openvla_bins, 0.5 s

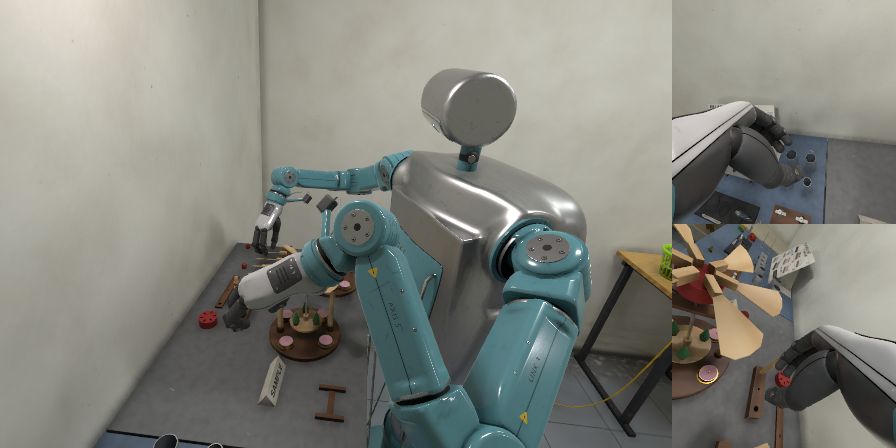R -206 73 1065, -6 90 44, -48 36 -80, 29, tips 15 25 125, 22 69 126, 4 69 126. L -117 131 522, -31 60 74, 85 -18 50, 31, tips 15 -23 125, 22 -69 125, 4 -70 125. Base. Camera 784, 7 -89 -44

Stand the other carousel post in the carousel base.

77 166 81 130 105 117 75 128 128 128 128 128 128 128 128 128 128 128 128 128 128 128 85 128 128 128 128 128 128 128 128 128 128 128 128
